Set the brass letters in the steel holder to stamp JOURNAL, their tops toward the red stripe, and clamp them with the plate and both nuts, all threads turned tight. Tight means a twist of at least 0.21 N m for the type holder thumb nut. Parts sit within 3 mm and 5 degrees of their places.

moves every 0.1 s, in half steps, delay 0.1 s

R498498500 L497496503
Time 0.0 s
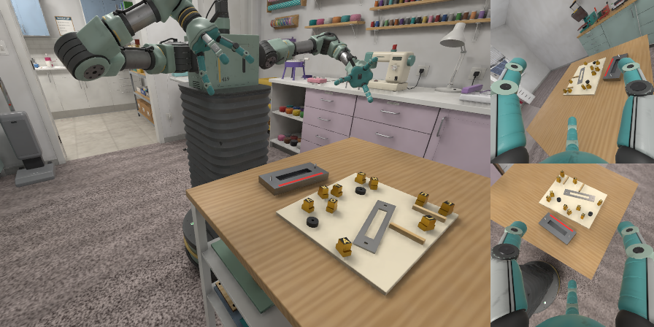C525 R489510421560573468429531437142t500418647i571541647m429541647e398501415 L608526484463507407408510538142t500582647i571459647m429459647e606492598

B500500497
B501500490
B503501480
B504501470
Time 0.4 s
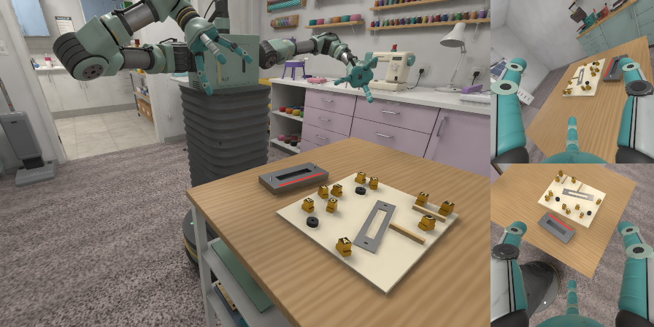C525 R487510420560573467428531438142t500418647i571541647m429541647e397501415 L607526482461507408409510539142t500582647i571459647m429459647e607492597

B505501460
B506501452
L496496501 B508502444
B509502436
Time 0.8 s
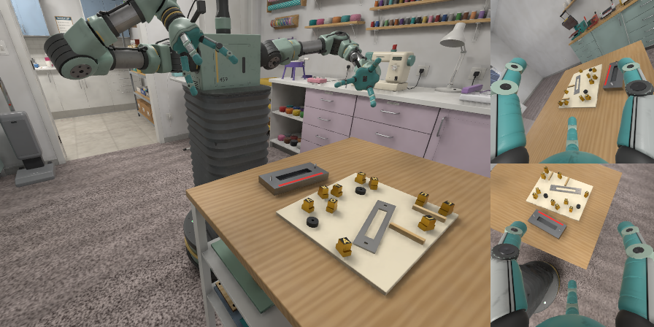C525 R474510418555573460420531448142t500418647i571541647m429541647e385501423 L601526464450507414414510550142t500582647i571459647m429459647e614492580

B509502430
B509502425
B510502422
B511502419
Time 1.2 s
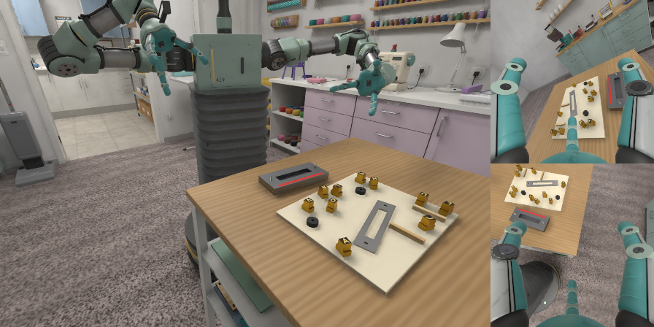C525 R452510417545573449411531466142t500418647i571541647m429541647e366501441 L586526435433507426427510568142t500582647i571459647m429459647e623492548

B511502418
B511502418
B510502420
B510502423
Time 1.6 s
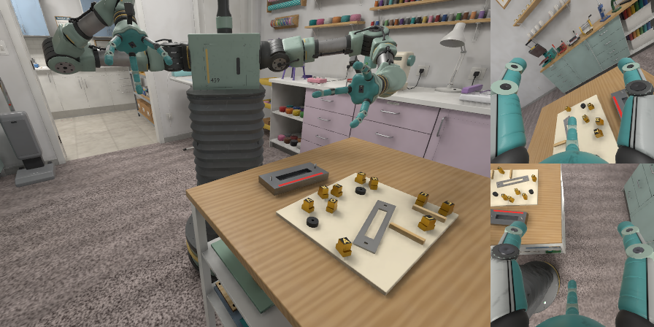C525 R427510423532573440406531488142t500418647i571541647m429541647e349501466 L561526408417507445445510583142t500582647i571459647m429459647e624492508

B510502427
B509502432
B508502439
B507502446
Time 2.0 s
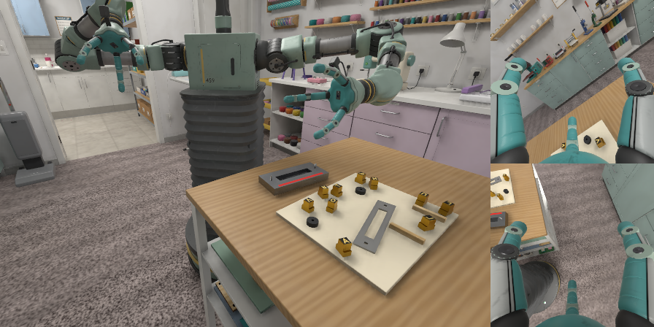C525 R406510432518573434405531508142t500418647i571541647m429541647e340501492 L534526390407507464464510593142t500582647i571459647m429459647e617492473

B506501454
B505501463
B503501473
B502501483
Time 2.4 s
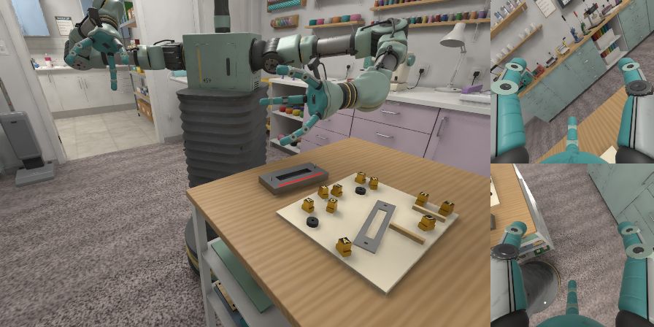C525 R395510440510573433407531521142t500418647i571541647m429541647e337501510 L516526381403507476476510597142t500582647i571459647m429459647e608492451

hold
hold
hold
hold
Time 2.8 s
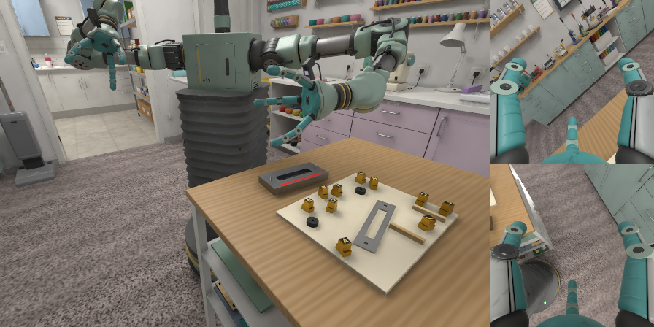C525 R394510442508573432408531522142t500418647i571541647m429541647e336501513 L514526380403507478478510597142t500582647i571459647m429459647e606492447

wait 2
R500508502e500512498 L501506504e497508497
R500524502e500528498 L501524504e497524497
R499542504e500546500 L501542504e497542497
R498548502e500552500 L498548502e497550497
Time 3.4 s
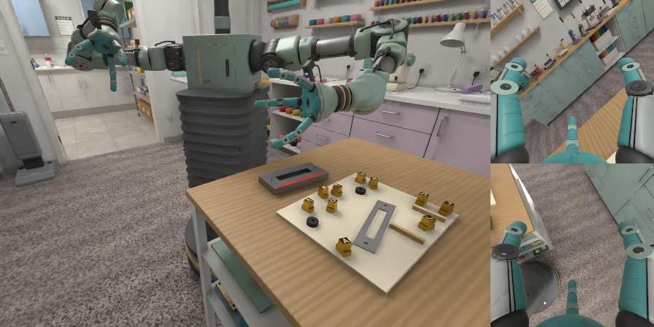C525 R394512441508573432408531522142t500418647i571541647m429541647e336503513 L514528381403507478478510597142t500582647i571459647m429459647e606493447

R498546502e500550498 L498544502e497548497
R500534502e501538496 L500530502e497536497
L501512504
L501500504
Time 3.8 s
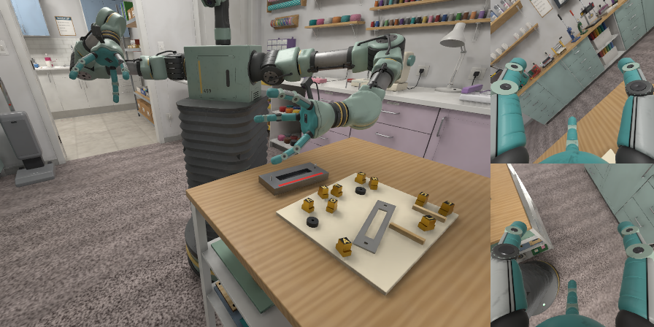C525 R393521441508573433408531522142t500418647i571541647m429541647e336512513 L514537380403507478478510597142t500582647i571459647m429459647e606502447

hold
hold
hold
hold
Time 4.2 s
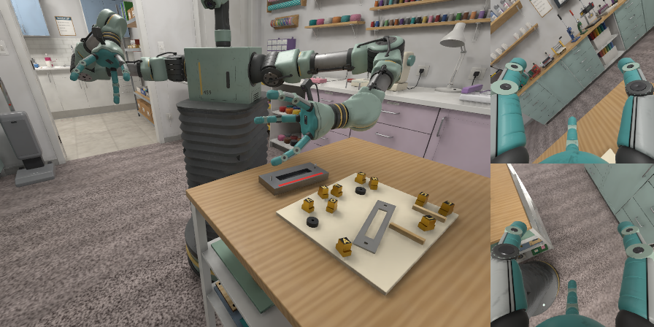C525 R394522441508573432408531522142t500418647i571541647m429541647e336513513 L514537381403507478478510597142t500582647i571459647m429459647e606503447

L517498502485500489500t500495500i495503500m505503500
L535498502470500476500t500488500i489506500m511506500
L552498503455504465500t500488500i490506500m510506500e516480533
L561498505450506460500t500491500i491505500m509505500e504448526
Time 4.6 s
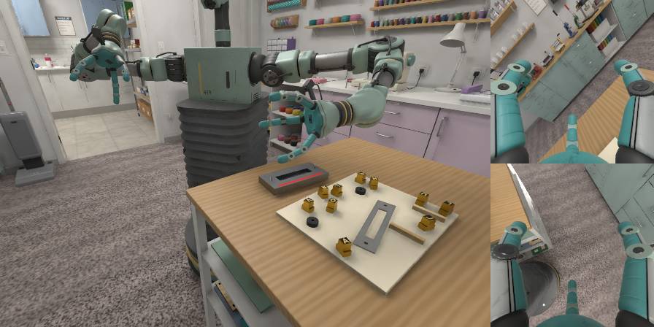C525 R394522441508573432408531522142t500418647i571541647m429541647e336513513 L518538380404513476480523595130t500574647i563463647m437464647e608503450

L564498504447508454500t500494500i491506500m510506500e497428525
L577500503437512446500t500495500i490506500m510506500
L591502504424522433500t500495500i490505500m509505500
L606502505417532422500t500493500i490505500m510506500
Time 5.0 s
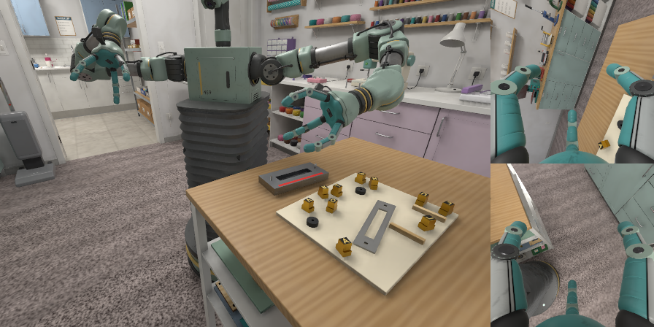C525 R394522441508573432408531522142t500418647i571541647m429541647e336513513 L531539380410534473499560580107t500565647i552470647m448470647e608492455

L612502504416538418500t500492500i490506500m510506500
L610502504422546415500t500492500i490506500m510506500
L609504502426554414500t500492500i490506500m510506500
L607504503433560412500t500492500i490506500m510506500
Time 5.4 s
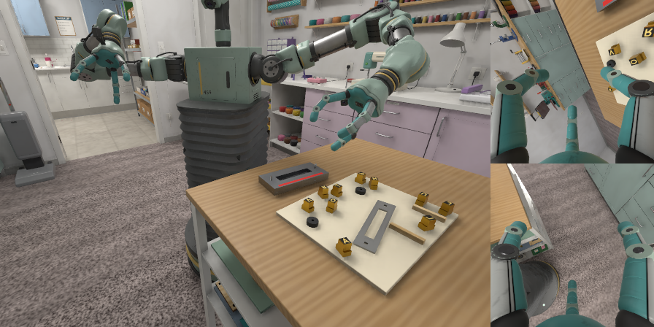C525 R394522442508573432408531522142t500418647i571541647m429541647e336513513 L552541381429563469553578534083t500556647i540477647m460477647e607480464

L609504502439566411500t500491500i489506500m511506500
L607504503446570412500t500490500i495503500m505503500
L607504503453574410500t500488500i495503500m505503500
L607504503462578410500t500488500
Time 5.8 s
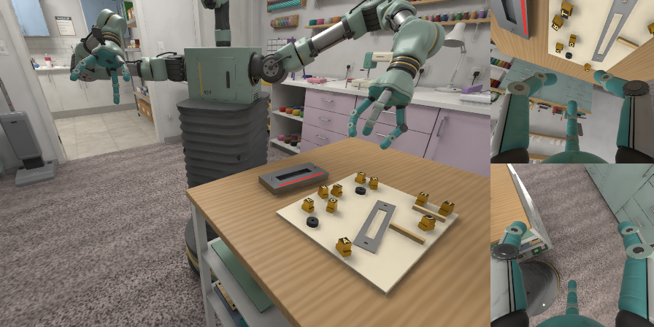C525 R394522441508573432408531522142t500418647i571541647m429541647e336513513 L574543381457583465590537477060t500544647i531482647m469482647e605472468

L607504501469580408500t500498499i496502499m504502499
L607506501478582409500t500492498i488507496m512507496
L607508503485584407500t500498500i499501500m501501500
L605512501497586411500t500492499i494504498m506504498
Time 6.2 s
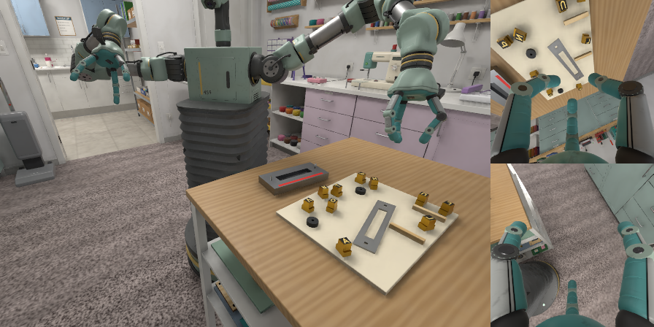C525 R394522441508573432408531522142t500418647i571541647m429541647e336513513 L595545381490592462569479431042t500535646i523487645m477487645e601466469

L600516498508590414500t500499501i505497502m494497502
L595526493518594424500m496497501
L585536487529596436500
L566546483535592455500e503544442
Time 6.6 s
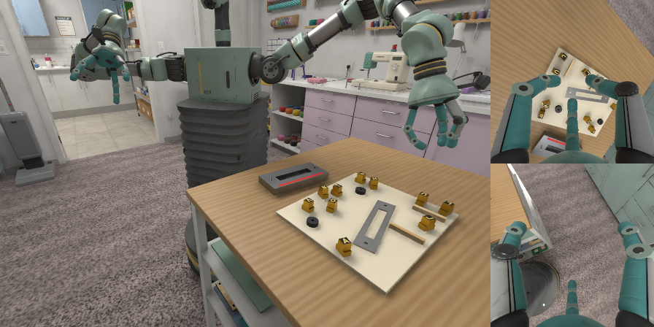C525 R393522441508573432408531522142t500418647i571541647m429541647e336513513 L615549380518592465501464407046t500532647i526485647m474485646e598463465

L547550481539586475500
L533552480539578491500
L522548481535568500500
L517544484530560506500
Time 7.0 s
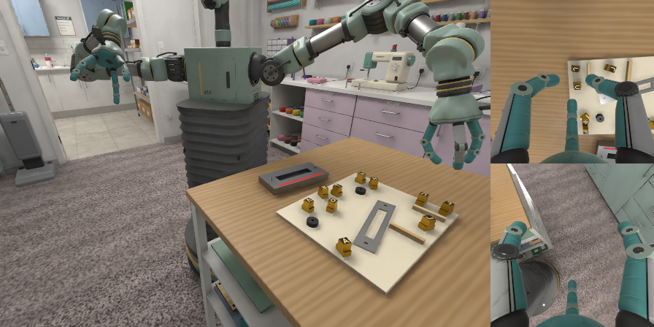C525 R394522441508573432408531522142t500418647i571541647m429541647e336513513 L624559377516596479448491415047t500532647i527484647m473484646e600474455

L513538485526556507500
L513536485524552507500
L511534485521550510500
L511532487519546510500
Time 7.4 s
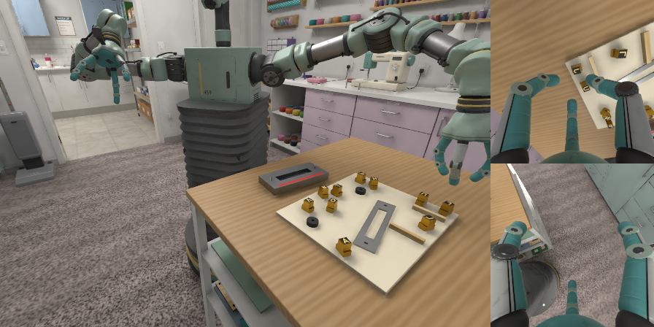C525 R394522441508573432408531522142t500418647i571541647m429541647e336513513 L626567373506600493422501438047t500532647i527484647m473484646e599487443

L508524492512536510500
L505514495508524507500
L502504500503512503500
L498500502
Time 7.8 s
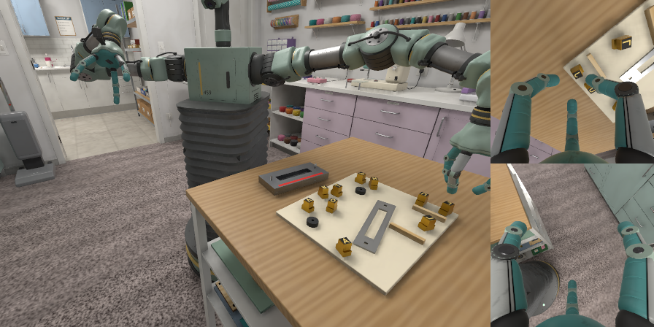C525 R394522441508573432408531522142t500418647i571541647m429541647e336513513 L628572372500600500410500456047t500532647i527484647m473484646e594497433

hold
hold
hold
L498496502
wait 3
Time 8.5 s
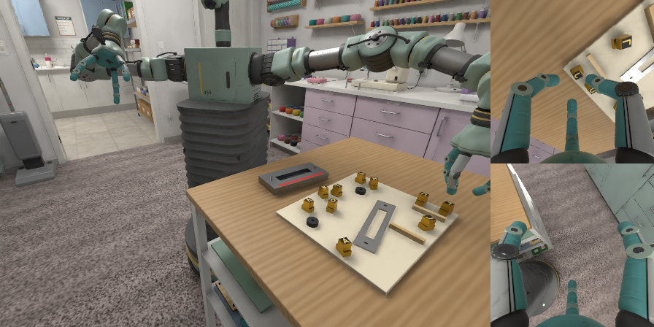C525 R394522441508573432408531522142t500418647i571541647m429541647e336513513 L628572371500600500410500457047t500532647i527484647m473484646e593499431

hold
hold
hold
L497494505
L497492507
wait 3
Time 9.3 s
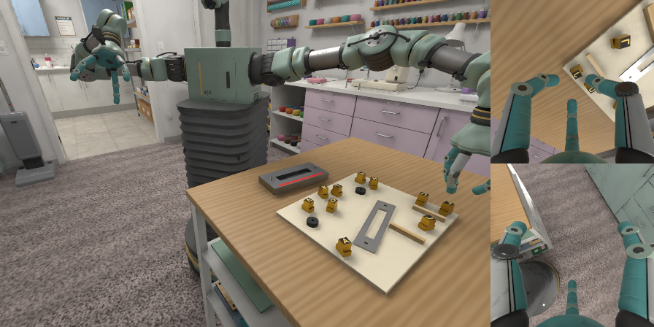C525 R394522441508573432408531522142t500418647i571541647m429541647e336513513 L628571372500600500410500457047t500532647i527484647m473484646e594498432

L499508504
L497522505500500498500
L499540506
L499548506
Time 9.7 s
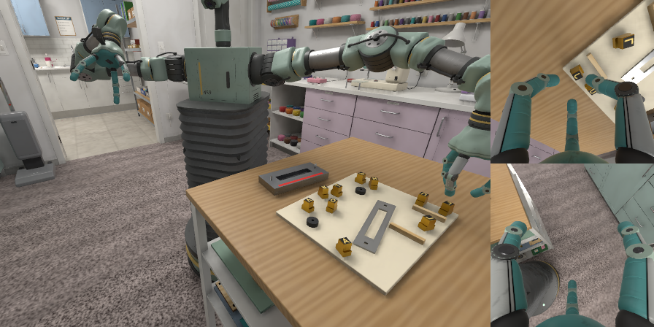C525 R394522441508573432408531522142t500418647i571541647m429541647e336513513 L628574372500600500410500457047t500532647i527484647m473484646e594499432

L499544506
L499532504
L498516502
hold
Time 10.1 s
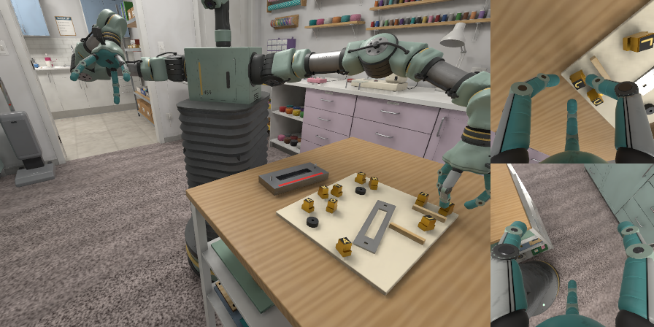C525 R394522441508573432408531522142t500418647i571541647m429541647e336513513 L628583372500600500410501457047t500532647i527484647m473484646e594503431

hold
Lt500495500i496502500m503502500
Li495503500m504503500
Lt500494500
Lt500499500i495503500m504502500
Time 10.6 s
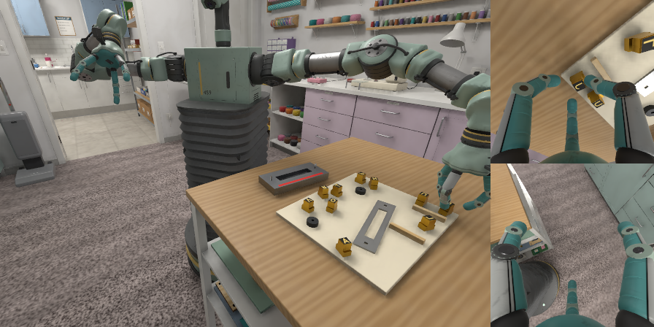C525 R394522441508573432408531522142t500418647i571541647m429541647e336513513 L628583372500600500410500457042t500529647i525486647m475485647e594504431

Li495503500m504502500
Li495503500m504502500
Li495503500m504502500
Li495503500m504502500
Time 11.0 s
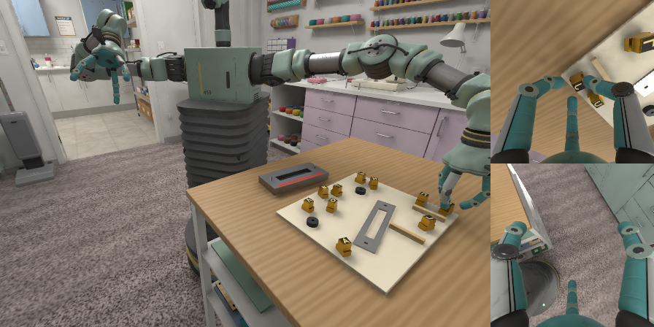C525 R394522441508573432408531522142t500418647i571541647m429541647e336513513 L628583372500600500410500457034t500528647i519489647m479488647e594504431

Li495503500m504502500
Li495503500m504503500
Li495503500m504503500
Li495503500m504503500
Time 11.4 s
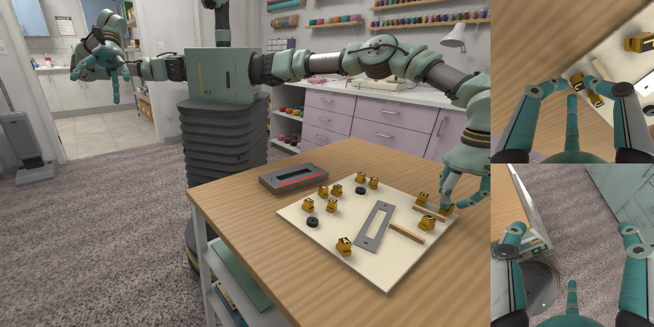C525 R394522441508573432408531522142t500418647i571541647m429541647e336513513 L628583372500600500410500457026t500528647i513492647m484490647e594504431

Li494503500m504502500
Li494503500m505502500
Li494503499m505502500
Lm505503500
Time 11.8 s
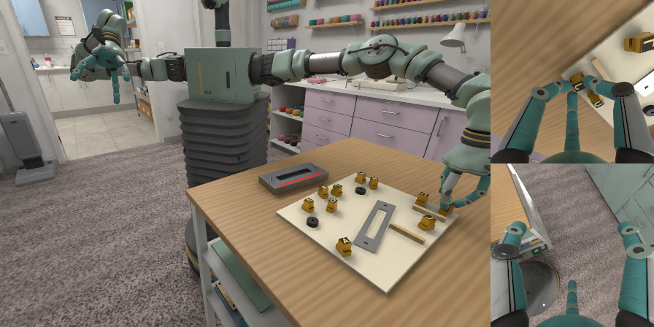C525 R394522441508573432408531522142t500418647i571541647m429541647e336513513 L628583372500600500410500457018t500528647i507495648m488493647e594504431

Lm505503500
Lm505503499
Lt500495499i495504497m505503497
Lt500486495i484509489m515508490
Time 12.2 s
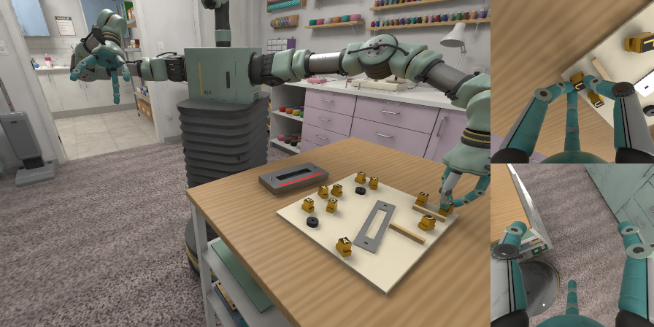C525 R394522441508573432408531522142t500418647i571541647m429541647e336513513 L628583372500600500410500457014t500529647i505497647m492496648e594504431

Lt500479491i476514481m523513482
Lt500477489i473515477m525514479
Lt500478490
hold
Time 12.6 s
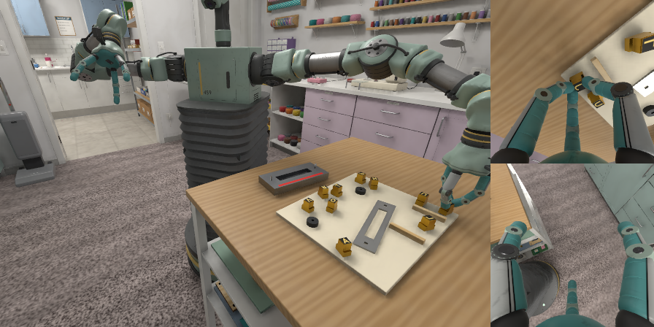C525 R394522441508573432408531522142t500418647i571541647m429541647e336513513 L628583372500600500410500457009t500526646i504498646m494497646e594504431

hold
L497476505
L495456505500498500500
L480432511500492500500
L463422516500484500500
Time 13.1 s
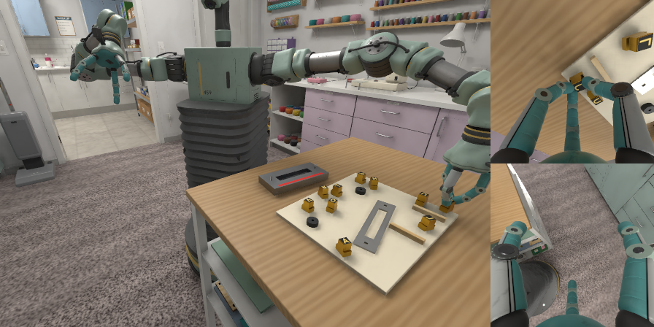C525 R394522441508573432408531522142t500418647i571541647m429541647e336513513 L628580372500600500410500456009t500526646i504498646m494497646e595501432

L437436528502472500500
L415462539502462500500
L394484548502452502500
L384494550502446502500
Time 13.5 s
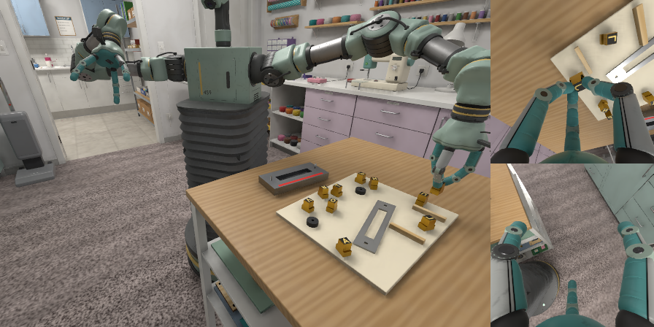C525 R394522442508573432408531522142t500418647i571541647m429541647e336513513 L617570376501600501418501443009t500526646i504498646m494497646e597488440

L379496554504444501500
L375496554504444501500
L375496554504442501500
L375496554504442501500
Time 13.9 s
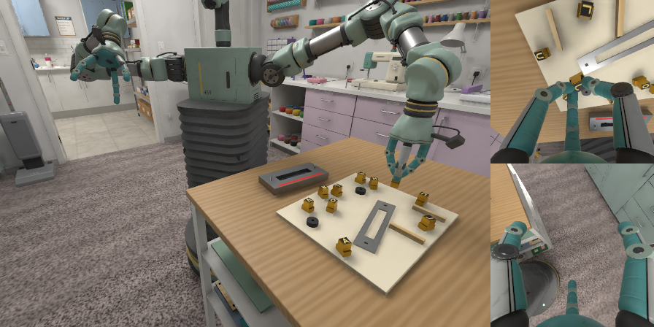C525 R394522441508573432408531522142t500418647i571541647m429541647e336513513 L595569385500600503442502418009t500526646i504498646m494497646e596476446

L377496554504442501500
L377496554504442501500
L377496554504442499500
L377496554504442499500
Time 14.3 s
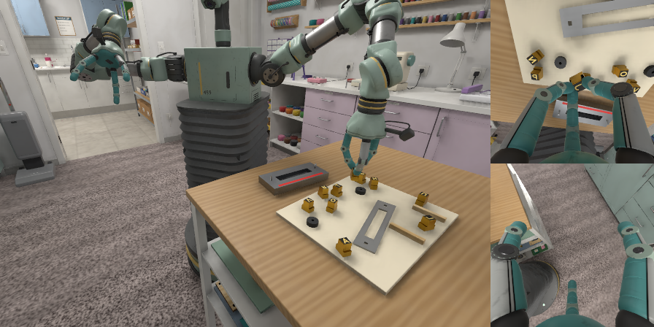C525 R394522441508573432408531522142t500418647i571541647m429541647e336513513 L572569395499600505476504403009t500526646i504498646m494497646e589467446

L377498554504444499500e444470471
L377498554506444501500e461490472
L381498553506444499500e475506469
L385498552506444499500e480518466
